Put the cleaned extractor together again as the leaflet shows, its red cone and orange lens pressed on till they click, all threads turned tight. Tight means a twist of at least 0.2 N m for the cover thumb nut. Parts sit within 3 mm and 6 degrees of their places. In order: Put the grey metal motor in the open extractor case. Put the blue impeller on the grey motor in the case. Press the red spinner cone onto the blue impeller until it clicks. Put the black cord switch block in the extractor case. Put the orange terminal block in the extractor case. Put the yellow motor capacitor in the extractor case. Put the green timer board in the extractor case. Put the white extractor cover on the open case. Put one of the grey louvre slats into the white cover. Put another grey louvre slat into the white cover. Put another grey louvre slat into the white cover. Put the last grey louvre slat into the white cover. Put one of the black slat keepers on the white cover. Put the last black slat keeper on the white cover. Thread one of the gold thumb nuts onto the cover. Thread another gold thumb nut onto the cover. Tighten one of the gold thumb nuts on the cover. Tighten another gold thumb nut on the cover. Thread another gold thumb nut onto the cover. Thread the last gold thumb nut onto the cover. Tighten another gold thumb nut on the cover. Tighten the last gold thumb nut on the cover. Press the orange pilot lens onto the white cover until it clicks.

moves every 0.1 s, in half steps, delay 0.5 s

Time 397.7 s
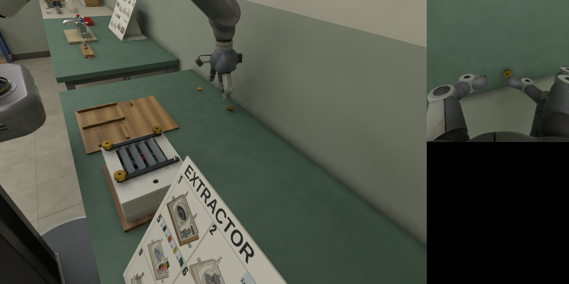C539 R519605457508600504476498597037t500468658i530623658m500529660r470623659e445486405

R498516500
R498508500500500500500
hold
R500500498
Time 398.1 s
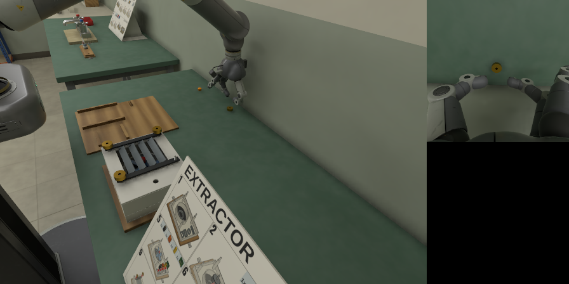C539 R526616466507600507447498585037t500468658i530623658m500529660r470623659e452501408

hold
hold
R500500500
hold
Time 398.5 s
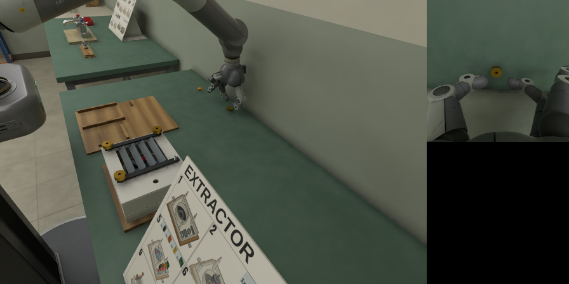C539 R526620466508599508447497585037t500468658i530623658m500529660r470623659e453503408

hold
R500514500
R500528498
R500536498
R500532498
R500520498
hold
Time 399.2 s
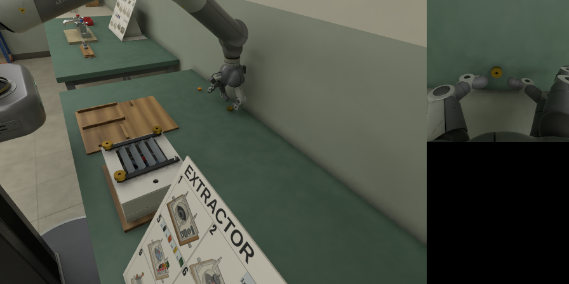C539 R526620466508599508447497585037t500468658i530623658m500529660r470623659e453503408

R500500500
hold
Rt500504500m500495500r500502498
Rt500505500
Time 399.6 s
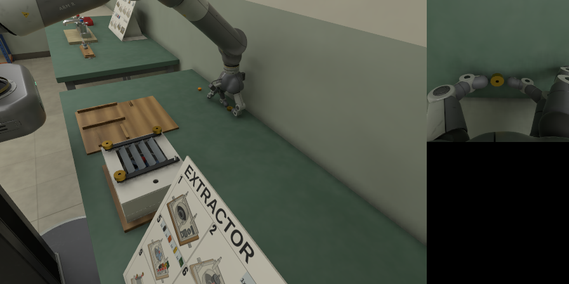C539 R526628466507599508447497585037t500468658i530623658m500529660r470623659e455507408

Rt500505500m500495500
Rt500504500m500495500
Rt500503500m500495500
Rt500503500m500495500
Rt500503500m500499500
Rt500500499i500501499m500497498r500502498
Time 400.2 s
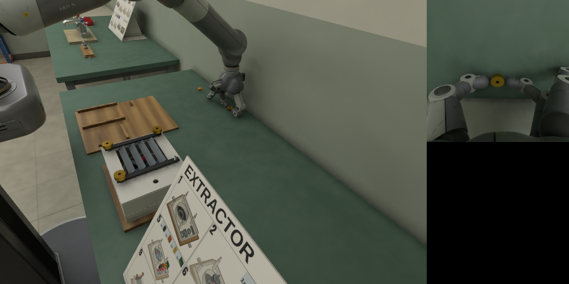C539 R527628466508599508447497585032t500471658i530623658m500525660r470622659e455508408

R500498500t500500499i500497502m500496498r500498501
R498482500i500495504r500496503
R497464494500502500500t500502499i500494505m500495498r500495504
R486456464500506500500t500503499
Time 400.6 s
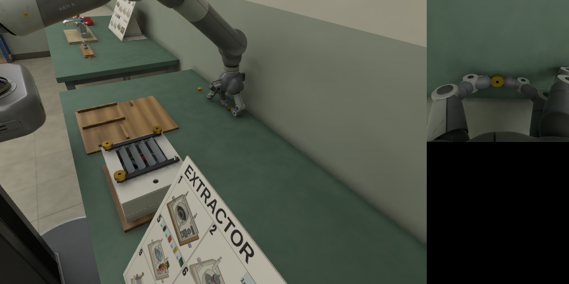C539 R527628466508599508447497585024t500474658i530623658m500521661r470622659e455508408

R472458432500510500500i500499500r500500499
R464464413500512500500r500501499
R461468405500512502500
R459472403498512502500
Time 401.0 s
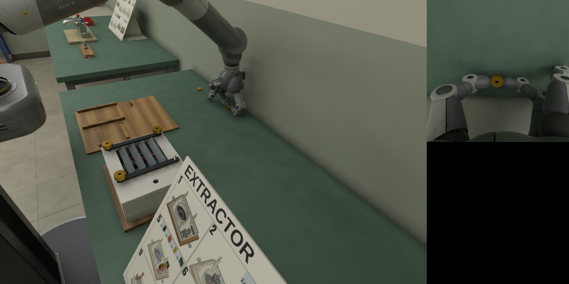C539 R526625466508599508447497585023t500473658i530616664m500520660r470616665e454506408

R459474403498514502500
R457474402500514502500
R459472403500512502500
R459472403500512502500
